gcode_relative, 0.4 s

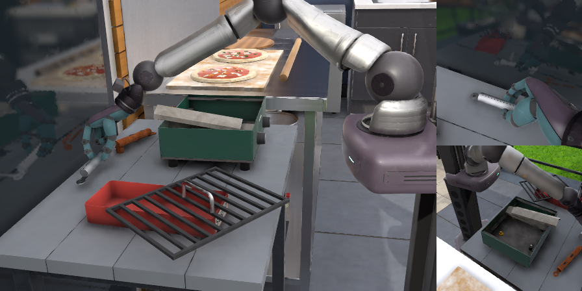R 747 -97 871, 8 37 -93, 97 -23 0, 16, tips 15 32 124, 24 62 124, 6 63 125, -10 40 60, -21 39 54. Base. Camera 372 1033 1345, 6 -93 -37, -100 -5 -4

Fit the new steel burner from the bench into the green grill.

G91 G1 X-7.4 Y-3.9 Z90.0 A0.3 B-0.6 C-10.8 S0.8
M100 (ring) 0.1 0.8 -2.5
M100 (little) -0.3 1.1 -1.9
